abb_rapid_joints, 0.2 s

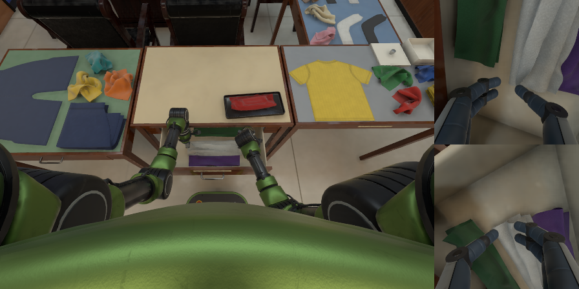R joints -17 -7 88 -31 -49 -128, 462 -149 707, 3 0 -100, -94 34 -3, 26, tips 0 -22 146, 12 21 147, -12 20 147. L joints -6 10 69 6 -104 11, 491 168 697, 23 0 -97, -97 -9 -23, 25, tips 0 23 146, 12 -18 146, -12 -21 147. Torso joints 659. Base. Head 0 69. Camera 89 0 1638, 36 0 -93, 0 -100 0
T_ROB_R: MoveAbsJ [-17.3,-7.2,87.6,-31.4,-49.1,-128.4], vmax, fine, tool0;
T_ROB_R: g_MoveTo 25.7;
T_ROB_R: Set_thumb [0.0,-22.3,145.8];
T_ROB_R: Set_index [11.5,20.6,146.7];
T_ROB_R: Set_middle [-11.5,20.4,146.7];
T_ROB_L: MoveAbsJ [-6.1,9.7,68.6,6.3,-104.1,10.8], vmax, fine, tool0;
T_ROB_L: g_MoveTo 25.0;
T_ROB_L: Set_thumb [0.0,22.6,145.7];
T_ROB_L: Set_index [11.5,-17.9,146.2];
T_ROB_L: Set_middle [-11.5,-21.1,146.8];
Set_torso [658.6];
Set_base [0.0,0.0,0.0];
Set_head [0.0,68.7];

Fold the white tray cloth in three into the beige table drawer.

T_ROB_R: MoveAbsJ [-18.5,-8.1,88.1,-32.9,-48.7,-126.3], vmax, fine, tool0;
T_ROB_R: g_MoveTo 15.9;
T_ROB_R: Set_thumb [0.0,-15.3,143.8];
T_ROB_R: Set_index [11.5,15.6,145.7];
T_ROB_R: Set_middle [-11.5,15.4,145.7];
T_ROB_L: MoveAbsJ [-6.9,8.4,70.6,6.1,-103.8,11.7], vmax, fine, tool0;
T_ROB_L: g_MoveTo 15.7;
T_ROB_L: Set_thumb [0.0,15.6,143.7];
T_ROB_L: Set_index [11.5,-13.9,145.2];
T_ROB_L: Set_middle [-11.5,-16.1,145.8];
